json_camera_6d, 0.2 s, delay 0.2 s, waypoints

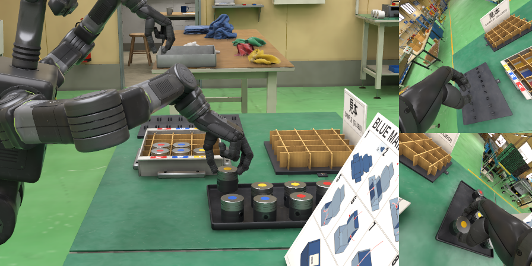R 62 77 1363, 4 97 26, 100 -2 -9, 40, tips 15 19 124, 24 75 125, 6 75 125, -10 41 61, -21 39 55. L -122 -257 1870, 1 97 25, -99 6 -16, 13, tips 15 -32 124, 23 -61 125, 6 -61 125, -10 -40 65, -21 -39 60. Base. Camera 486, -2 -97 -26
{"right": {"position": [0.062, 0.077, 1.363], "rotation": [0.084, -0.260, 0.962, 0.996, -0.021, -0.092], "gripper": 0.040, "thumb": [0.015, 0.019, 0.124], "index": [0.024, 0.075, 0.125], "middle": [0.006, 0.075, 0.125], "ring": [-0.010, 0.041, 0.061], "little": [-0.021, 0.039, 0.055]}, "left": {"position": [-0.122, -0.257, 1.870], "rotation": [0.167, 0.247, -0.954, -0.986, 0.056, -0.158], "gripper": 0.013, "thumb": [0.015, -0.032, 0.124], "index": [0.023, -0.061, 0.125], "middle": [0.006, -0.061, 0.125], "ring": [-0.010, -0.040, 0.065], "little": [-0.021, -0.039, 0.060]}, "base": [0.000, 0.000, 0.000]}

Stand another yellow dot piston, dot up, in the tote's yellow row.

{"right": {"position": [0.053, 0.018, 1.386], "rotation": [-0.041, -0.259, 0.965, 0.998, -0.053, 0.028], "gripper": 0.025, "thumb": [0.016, 0.033, 0.121], "index": [0.023, 0.067, 0.124], "middle": [0.006, 0.066, 0.123], "ring": [-0.010, 0.041, 0.057], "little": [-0.021, 0.040, 0.052]}, "left": {"position": [-0.123, -0.257, 1.870], "rotation": [0.166, 0.247, -0.955, -0.986, 0.056, -0.157], "gripper": 0.013, "thumb": [0.015, -0.033, 0.124], "index": [0.023, -0.061, 0.125], "middle": [0.006, -0.061, 0.125], "ring": [-0.010, -0.040, 0.066], "little": [-0.021, -0.039, 0.059]}, "base": [0.000, 0.000, 0.000]}
